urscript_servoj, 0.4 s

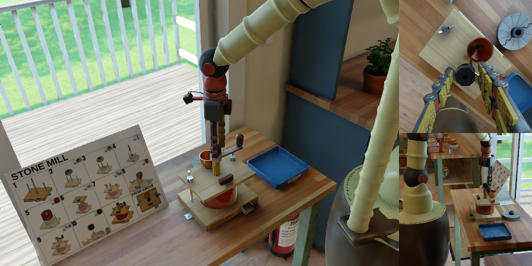R joints -55 8 31 93 0 48 169, 343 447 238, 0 1 -100, 91 -41 0, 46. Torso joints 262. Camera -508 666 892, 81 -16 -56, -23 -97 -5
servoj([-0.9583, 0.1375, 0.5370, 1.6260, 0.0054, 0.8328, 2.9500])
rq_move(166)
set_torso([0.262])

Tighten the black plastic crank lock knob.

servoj([-0.9644, 0.1402, 0.5358, 1.6226, -0.0051, 0.8369, 2.5497])
